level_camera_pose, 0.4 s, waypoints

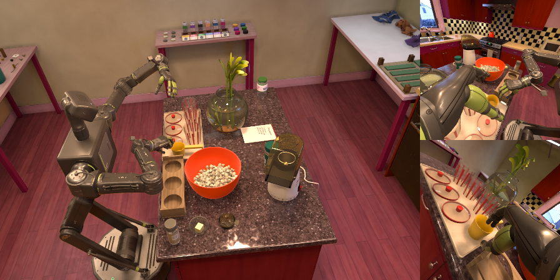R -332 1251 1355, 28 92 28, 66 -39 65, 42, tips 15 18 124, 24 75 125, 6 75 125, -10 40 66, -21 39 59. L -335 1018 1558, -30 68 -67, -80 20 57, 96, tips 15 9 124, 22 -103 125, 4 -104 126, -13 -103 121, -28 -103 103. Base. Camera 2267, -5 66 75, 100 7 0
R417813589528592528566461565042t500500500i500500500m500500500r500500500l500500500 L416755640470568433420520557096t500500500i500500500m500500500r500500500l500500500 B500500500

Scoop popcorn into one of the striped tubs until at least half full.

R423829593528592528566461564042 L416755639t500499500l500501501
